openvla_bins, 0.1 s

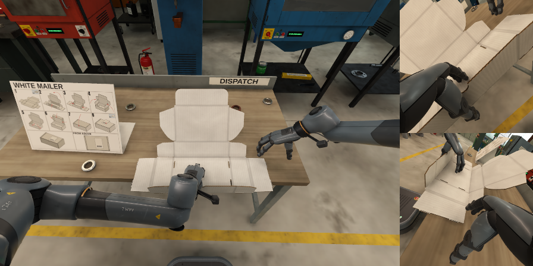R 310 90 729, -1 76 66, -97 -16 17, 96, tips 17 -13 122, 29 107 123, 6 107 124, -18 107 121. L -10 203 669, 0 67 75, -18 73 -66, 80, tips 16 -3 125, 28 -96 125, 6 -104 123, -17 -95 121. Base. Head 0 50. Camera 1461, 0 -64 -76

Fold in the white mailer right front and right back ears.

128 128 128 128 128 128 255 128 128 128 128 128 128 128 128 128 128 128 128 128 128 128 128 128 128 208 128 129 128 128 128 128 128 128 128 128 128 128 128 128 128 128 128
